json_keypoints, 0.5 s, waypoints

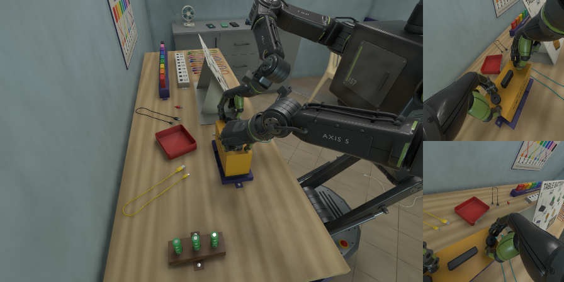R 510 -70 139, 23 19 -95, 58 -81 -2, 31, tips 16 24 124, 24 70 125, 6 70 125, -10 41 61, -22 40 55. L 511 69 140, -18 -24 -95, -80 60 0, 32, tips 15 -23 124, 23 -71 126, 6 -70 125, -10 -41 66, -21 -39 59. Base. Camera 671 503 566, -13 -73 -67, -98 18 0
{"right": {"points": [481.7, -93.5, 253.7, 495.0, -49.7, 139.9, 524.5, -90.8, 138.8], "thumb": [15.6, 24.1, 124.3], "index": [24.5, 69.7, 125.5], "middle": [6.2, 69.8, 125.3], "ring": [-10.0, 41.3, 60.9], "little": [-22.1, 39.9, 55.0]}, "left": {"points": [532.5, 98.2, 254.7, 490.5, 85.2, 140.0, 532.3, 53.7, 140.2], "thumb": [14.9, -23.1, 124.2], "index": [23.3, -70.9, 125.7], "middle": [6.2, -70.0, 125.2], "ring": [-9.7, -40.7, 65.5], "little": [-21.5, -39.2, 59.4]}, "base": [0.0, 0.0, 0.000]}

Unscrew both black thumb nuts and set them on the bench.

{"right": {"points": [475.8, -82.6, 253.4, 499.0, -45.3, 138.8, 515.8, -93.3, 137.9], "thumb": [15.9, 24.6, 124.4], "middle": [7.2, 69.0, 124.4], "little": [-21.9, 40.1, 54.5]}, "left": {"points": [534.4, 97.0, 254.4, 491.3, 87.3, 139.8, 530.6, 52.5, 140.0], "thumb": [15.0, -23.1, 124.2], "index": [23.3, -70.7, 125.7], "middle": [6.3, -70.1, 125.2], "ring": [-9.7, -40.7, 65.7], "little": [-20.8, -38.9, 59.5]}}
